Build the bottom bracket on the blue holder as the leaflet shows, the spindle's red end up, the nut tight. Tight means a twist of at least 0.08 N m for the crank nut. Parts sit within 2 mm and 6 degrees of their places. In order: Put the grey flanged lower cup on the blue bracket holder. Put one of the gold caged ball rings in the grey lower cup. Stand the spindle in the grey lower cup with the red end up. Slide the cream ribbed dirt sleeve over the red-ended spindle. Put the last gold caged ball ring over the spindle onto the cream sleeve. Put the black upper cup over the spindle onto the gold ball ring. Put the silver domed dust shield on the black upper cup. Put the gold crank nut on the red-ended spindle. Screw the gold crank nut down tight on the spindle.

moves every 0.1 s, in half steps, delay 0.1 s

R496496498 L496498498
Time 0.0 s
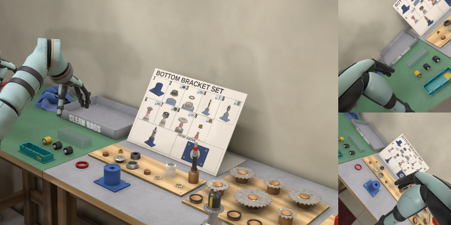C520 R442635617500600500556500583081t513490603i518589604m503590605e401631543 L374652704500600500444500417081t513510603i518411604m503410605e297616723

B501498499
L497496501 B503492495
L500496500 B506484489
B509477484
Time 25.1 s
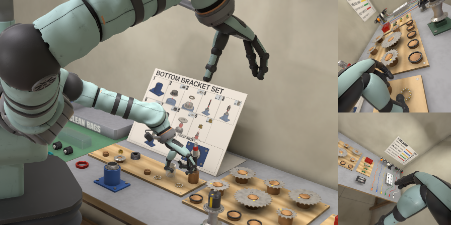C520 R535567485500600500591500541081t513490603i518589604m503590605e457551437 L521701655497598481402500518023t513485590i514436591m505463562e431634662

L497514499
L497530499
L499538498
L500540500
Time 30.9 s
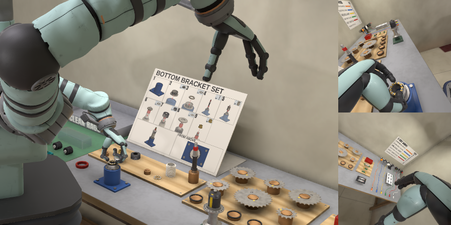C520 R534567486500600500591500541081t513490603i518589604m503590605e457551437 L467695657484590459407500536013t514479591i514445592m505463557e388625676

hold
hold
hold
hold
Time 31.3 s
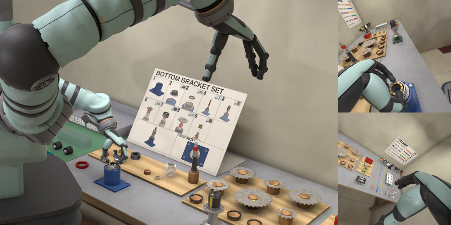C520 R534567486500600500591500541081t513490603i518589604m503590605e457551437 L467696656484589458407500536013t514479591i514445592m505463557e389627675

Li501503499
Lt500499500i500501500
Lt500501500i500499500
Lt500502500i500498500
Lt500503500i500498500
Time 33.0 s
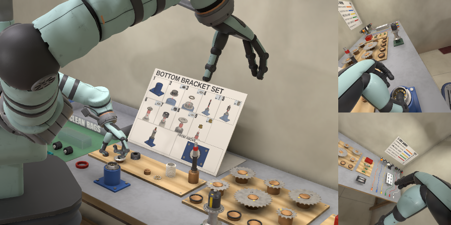C520 R534567486500600500591500541081t513490603i518589604m503590605e457551437 L467690656484590459407500536021t513484591i514438592m505463562e388623677

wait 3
Lt500501502i500497504m500500503
Lt501508510i501489511m499496519
Lt501518513i503480512m499476537
Lt500523509i504479507m500456537
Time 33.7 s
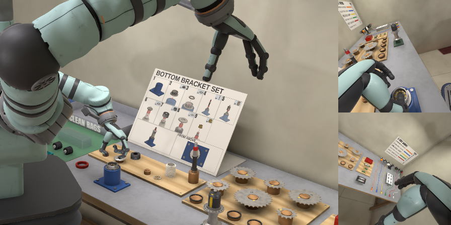C520 R534567486500600500591500541081t513490603i518589604m503590605e457551437 L467690656484589458407500536025t514486594i513433598m505464569e388623677

Lt499518503i504487502m501456522
Li504495500m501469506
Lt499504499i503499500m501485500
Li502499500
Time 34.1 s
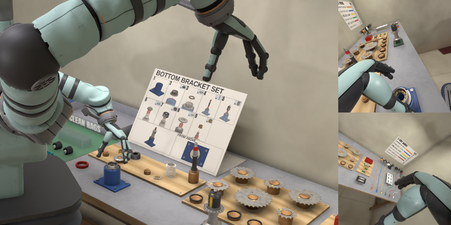C520 R534567486500600500591500541081t513490603i518589604m503590605e457551437 L467690656484589458407500536081t513510604i519412605m505415606e388623677

hold
L500494500t500493501i500503501m500502500
L504480500504500498500t500487501i500508501m500508500
L512462500505500497500t500484501i500512501m500512500
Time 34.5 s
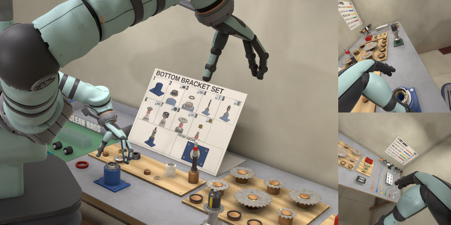C520 R534567486500600500591500541081t513490603i518589604m503590605e457551437 L468689657484590459407500536081t513507604i520413605m505412605e388622677

L522446502508500498500t500487500m500511499
L530436502511500496500t500487500i500505498m500512500
L546430504513500495500t500486500i500506499m500512500
L560428506515500494500t500492500i500509499m500512500
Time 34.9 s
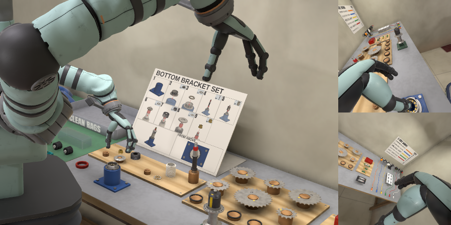C520 R534567486500600500591500541081t513490603i518589604m503590605e457551437 L472679657486592465407500536053t513491604i520425606m505426605e389616679

L575438507515500494500t500495500i500512500m500511500
L587454509515500494500t500497500i500511500m500505500
L594470510515500494500i500505500m500503500
L597482511517500493500t499500500i500501500e584504490
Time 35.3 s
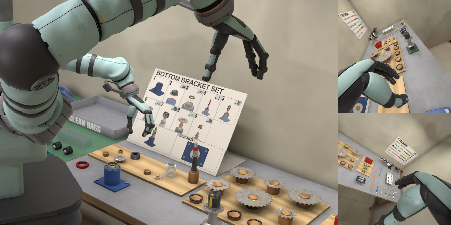C520 R534567486500600500591500541081t513490603i518589604m503590605e457551437 L489666659490596475407500536032t513482604i520437605m505439605e401613680

L597492511517500493500t500496499i500502499m500504499
L597498511517500493500t500499500i500501500m500501500
L593504511517498493500t500495499i500503499m500502499
L587510509516498491500t500501500i500500501m500499500
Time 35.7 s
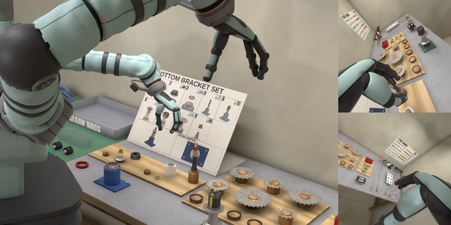C520 R535567486500600500591500541081t513490603i518589604m503590605e457551437 L512665662494599487407499537026t513480604i520440605m505441605e421615676

L575516507516500491500
L558518507513500495500m500499501
L541518505510500497500
L527518503507500496500
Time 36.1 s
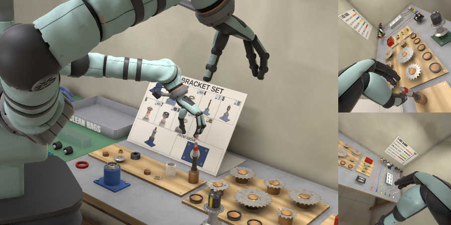C520 R535567485500600500591500541081t513490603i518589604m503590605e457551437 L529668664498600496407499537027t513480604i520440606m505441605e437617668

L513510502
L501502502504500498500
hold
hold
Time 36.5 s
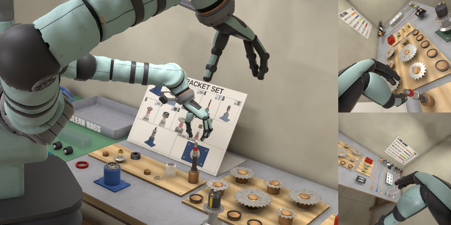C520 R535567485500600500591500541081t513490603i518589604m503590605e457551437 L533671664499600500407500537027t513480604i520440606m505441605e441618665

hold
hold
L497516499
L497536499
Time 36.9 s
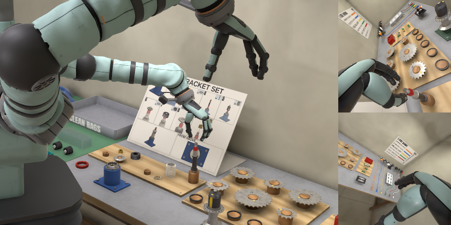C520 R535567485500600500591500541081t513490603i518589604m503590605e457551437 L533672664500600500407500537027t513480604i520440606m505441605e441619664

L497546499
L497548499
L497538499
L497526499
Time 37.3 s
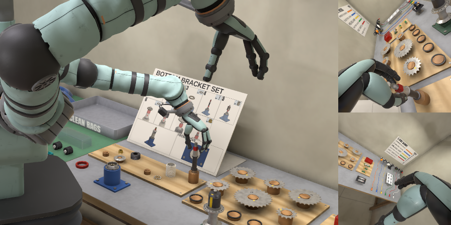C520 R535567486500600500591500541081t513490603i518589604m503590605e457551437 L533682664500600500407500537027t513480604i520440606m505441605e442623661

L497512499
hold
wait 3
Lt500496501i500507500m500505500
hold
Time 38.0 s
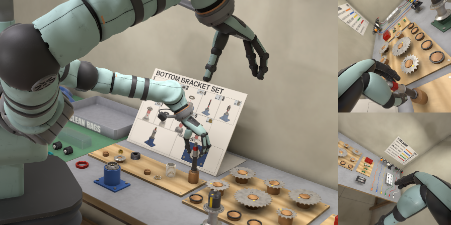C520 R535567485500600500591500541081t513490603i518589604m503590605e457551437 L533685664500600500407500537027t513480604i520440606m505441605e443624660

Lt500496500i500507499m500506500
Lt500495500i500507500m500506500
Lt500494500i500506500m500506500
Lt500495500i500506500m500506500
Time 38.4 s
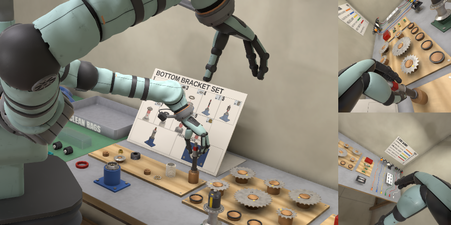C520 R535567485500600500591500541081t513490603i518589604m503590605e457551437 L533684664500600500407500537015t513476605i520448606m505447606e443624660

Lt500499500i500507500
Lt500495499i499503499m500502499
Lt501490497i499503498m500503498
Lt501488496i499503497
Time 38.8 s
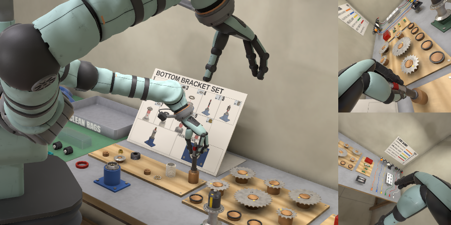C520 R534567485500600500591500541081t513490603i518589604m503590605e457551437 L533684664500600500407500537010t513475605i521453607m505451606e443624660

L498490501t501491497
L498474501t500494498i499503498
L498454501
L496436500
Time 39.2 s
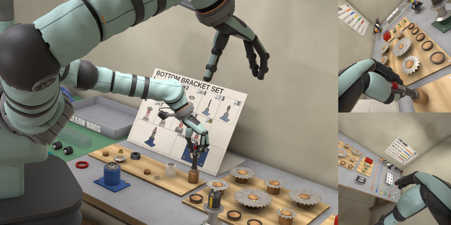C520 R535567486500600500591500541081t513490603i518589604m503590605e457551437 L533682664500600500407500537008t513472604i520453605m506450606e443623661

L478430498t501493498e472466536
L450436493t501492498m499505497e443468550
L422454490t501491498e420476553
L401472490
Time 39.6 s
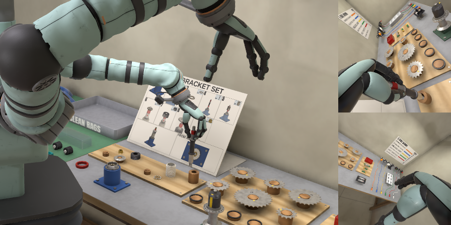C520 R535567485500600500591500541081t513490603i518589604m503590605e457551437 L526668663500600501407500537008t513472604i520453605m505450605e430616672

L391484489
L390488487498498501500i499504499
L392488486
L392488486
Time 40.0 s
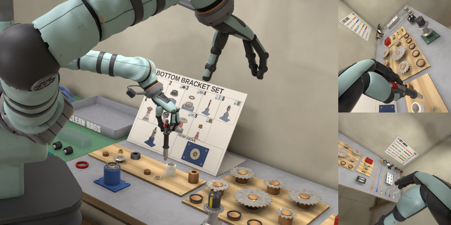C520 R534567486500600500591500541081t513490603i518589604m503590605e457551437 L503665661501600501407500535008t513472605i520453605m505450605e407610680

L394490485
L397494486
L406500488
L421504489
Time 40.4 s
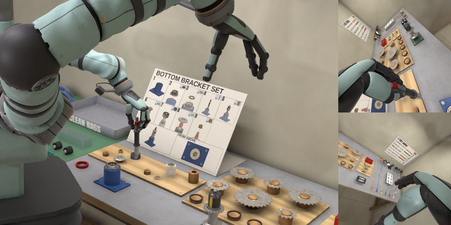C520 R534567486500600500591500541081t513490603i518589604m503590605e457551437 L483664659501600501407500535008t513472605i520453606m505450605e392603682

L439506493
L456508495498500501500
L473506497
L487500498
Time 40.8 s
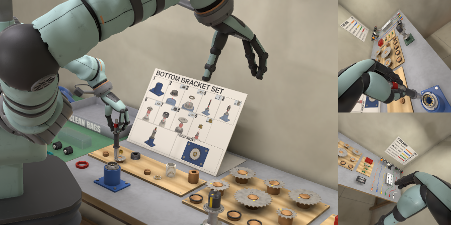C520 R534567486500600500591500541081t513490603i518589604m503590605e457551437 L468666657500600500406500535008t513472605i520453606m505450605e380595681

hold
L500496500
hold
L499498498
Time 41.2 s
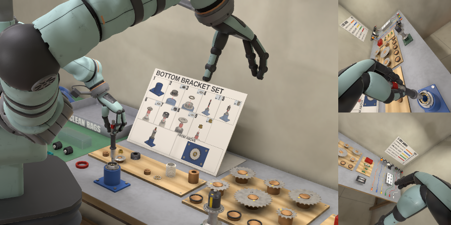C520 R534567486500600500591500541081t513490603i518589604m503590605e457551437 L467666657500600500407500535008t513472605i520453606m505450605e380595681

L495498496
L495504496
L498512496
L499520498
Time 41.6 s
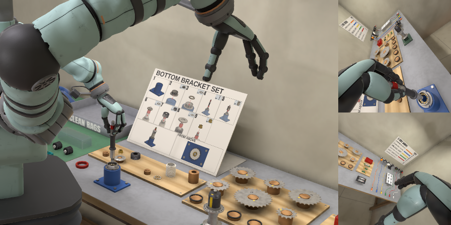C520 R534567486500600500591500541081t513490603i518589604m503590605e457551437 L467668657500600500407500536008t513472605i520453606m505450605e380596681

L497524499
L497522499t500492497
L499516498
L499508498
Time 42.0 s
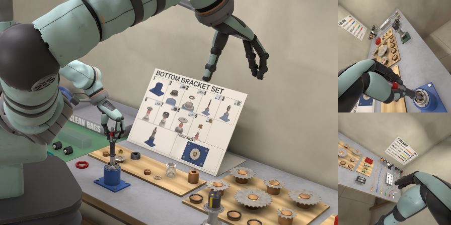C520 R534567486500600500591500541081t513490603i518589604m503590605e457551437 L467673657500600500407500536008t513472605i520453606m505450605e381599681

hold
hold
hold
hold
L500498500499504498500
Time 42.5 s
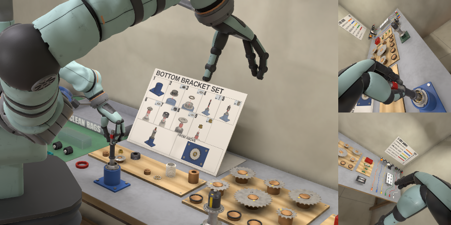C520 R534567486500600500591500541081t513490603i518589604m503590605e457551437 L467674657500600500407500535008t513472604i520453605m505450605e381601681

L501502502498506496500
L500508500497504499500
L499512498
L497516499
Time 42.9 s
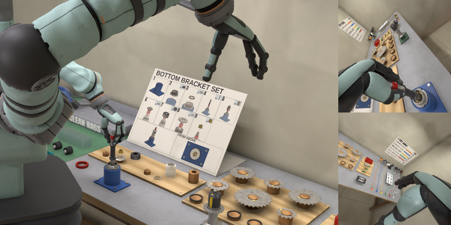C520 R534567486500600500591500541081t513490603i518589604m503590605e457551437 L467676657501600498408501538008t513472604i520453605m505450605e381603681

L497518499
L499516498
L499510498
L497502499
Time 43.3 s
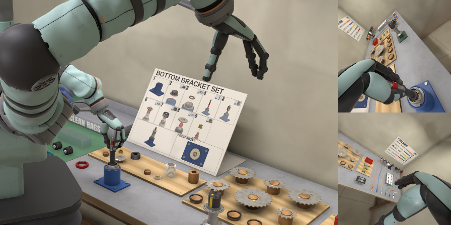C520 R534567486500600500591500541081t513490603i518589604m503590605e457551437 L467681657501600498408501538008t513472604i520453605m505450605e382606680

hold
hold
L500498500t500494499i499503499m500504499
Lt500498500i500501500m500501500
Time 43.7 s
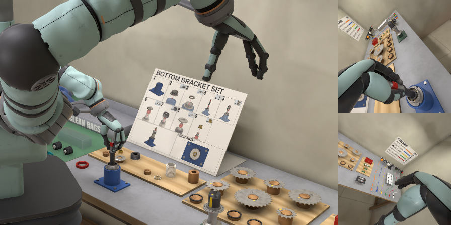C520 R534567486500600500591500541081t513490603i518589604m503590605e457551437 L467681657501600499408501538008t513472604i520453605m505450605e382606680

Lt500501500i500499500m500499500
Li500498500m500498500
Lt500502500i500498500m500498500
Lt500502500i500497500m500498500
Lt500506500i500493500m500495500
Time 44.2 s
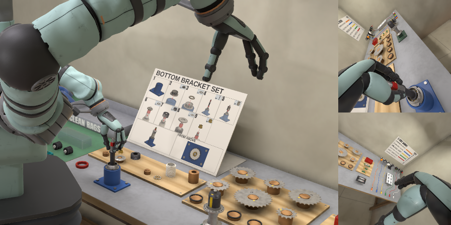C520 R534567486500600500591500541081t513490603i518589604m503590605e457551437 L467681657501600499408501538013t512475605i520450606m505448605e382606680

Lt500506500i500491500m500494500
Lt500504500
hold
hold
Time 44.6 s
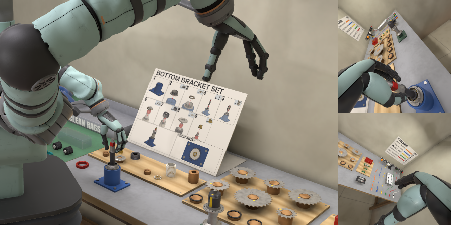C520 R534567486500600500591500541081t513490603i518589604m503590605e457551437 L467681657501600499408501538026t512480605i520442606m505442605e382606680

hold
L499494498m501500500
L499482498
L498468501
L498458501
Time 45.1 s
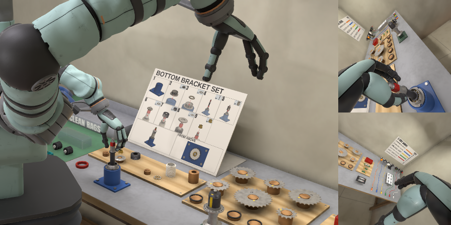C520 R534567486500600500591500541081t513490603i518589604m503590605e457551437 L467679657501600499408501538026t512480605i520442606m506442605e382605680

L499450498
L499450498
L499458498
L497476499
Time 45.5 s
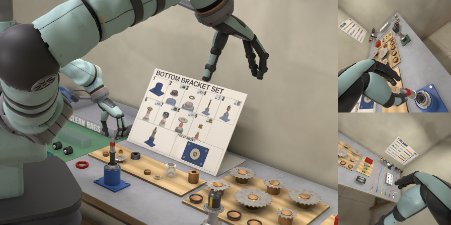C520 R534567486500600500591500541081t513490603i518589604m503590605e457551437 L467668657501600499408501538026t512480605i520442606m506442605e380596681

hold
hold
L500498500
L503498501t500502500i500498500m500498500
L517500506500496500500t500507500i500492500m500492500
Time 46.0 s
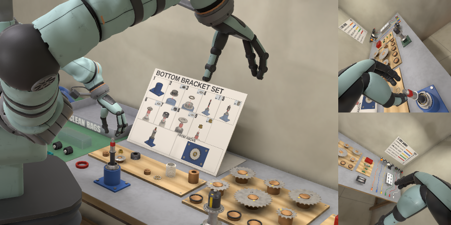C520 R534567486500600500591500541081t513490603i518589604m503590605e457551437 L467667657501600499408501538026t512480605i520441606m506442605e380596681

L536502512500492500500t500509500i500490500m500490500
L554504520500490500500
L569506526502486499500
L583514530503482501500
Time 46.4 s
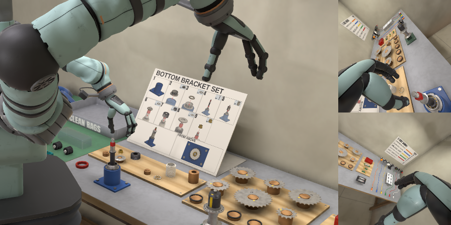C520 R534567486500600500591500541081t513490603i518589604m503590605e457551437 L477669660501600498405501532044t512489605i520432606m506432606e388604682

L591522532503480501500
L590534531502480499500
L585544531502480499500
L575556529502480499500
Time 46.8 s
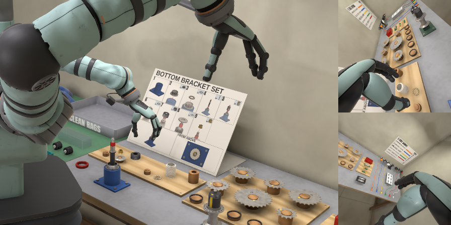C520 R534567486500600500591500541081t513490603i518589604m503590605e457551437 L494674666500600498402500520045t512489605i520431606m506431606e401613680

L565562523504480498500
L551560518504482498500
L538554516504486498500
L527542512504488498500
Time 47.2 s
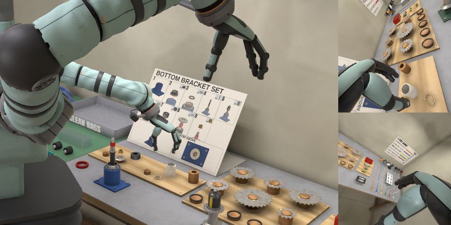C520 R535567486500600500591500541081t513490603i518589604m503590605e457551437 L510688671499600499400499506045t512489605i520431606m506431606e416624674

L517530506502492499500
L508516502502496499500
hold
hold
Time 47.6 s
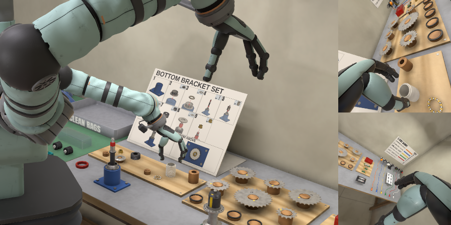C520 R535567486500600500591500541081t513490603i518589604m503590605e457551437 L514695673500600500400500500045t512489605i520431606m506431606e422629670

L496496502
L498500501
L498514501
L497526499
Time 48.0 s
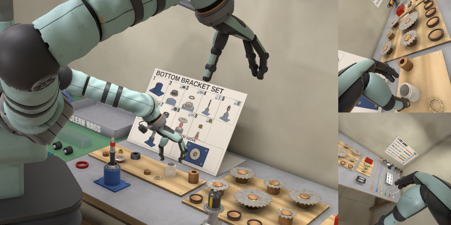C520 R534567486500600500591500541081t513490603i518589604m503590605e457551437 L514696673500600500400500500045t512489605i520431606m506431606e422629669

L497526499
L498520501
L497510499
hold
